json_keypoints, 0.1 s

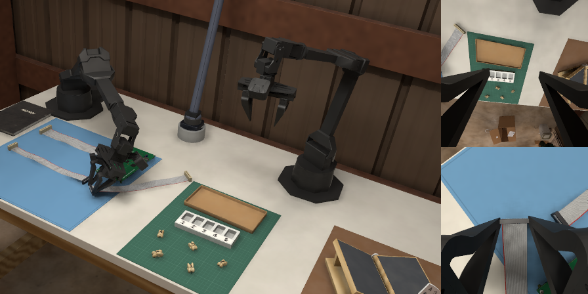R 481 -82 833, 37 -31 -87, -63 -78 1, 37. L 301 331 1101, 2 4 -100, -4 100 4, 66. Camera 1460 620 1692, -82 -28 -50, -39 92 12
{"right": {"points": [436.5, -44.6, 937.3, 499.2, -60.3, 832.3, 463.5, -104.4, 832.9]}, "left": {"points": [298.9, 326.2, 1220.5, 299.4, 374.0, 1102.3, 303.1, 288.1, 1098.9]}}

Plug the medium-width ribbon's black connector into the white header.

{"right": {"points": [425.6, -45.8, 981.2, 488.7, -58.6, 876.6, 453.4, -96.9, 873.1]}, "left": {"points": [298.9, 326.1, 1220.5, 299.5, 373.8, 1102.3, 303.2, 287.9, 1098.9]}}
